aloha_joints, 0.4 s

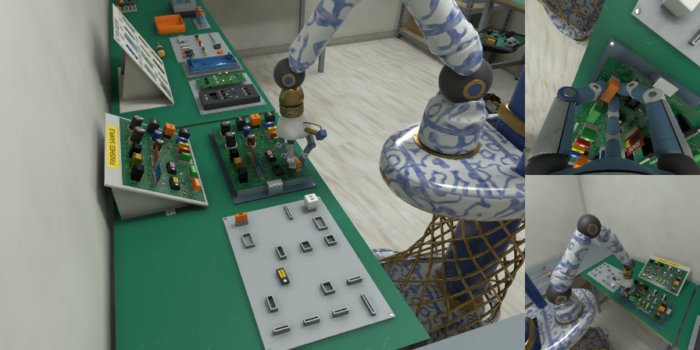R joints 8 31 -3 118 3 36 -22, 435 -71 52, -9 1 -100, 98 16 -8, 15, tips 0 -17 147, 11 9 146, -12 9 145. Torso joints 535. Base. Camera 632 792 697, -10 -78 -62, -99 14 -2
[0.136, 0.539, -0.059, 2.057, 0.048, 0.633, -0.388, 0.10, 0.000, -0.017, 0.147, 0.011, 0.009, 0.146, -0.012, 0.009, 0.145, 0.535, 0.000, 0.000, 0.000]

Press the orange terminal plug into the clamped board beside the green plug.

[0.136, 0.543, -0.058, 2.058, 0.049, 0.628, -0.387, 0.11, 0.000, -0.018, 0.146, 0.015, 0.009, 0.145, -0.015, 0.009, 0.146, 0.535, 0.000, 0.000, 0.000]
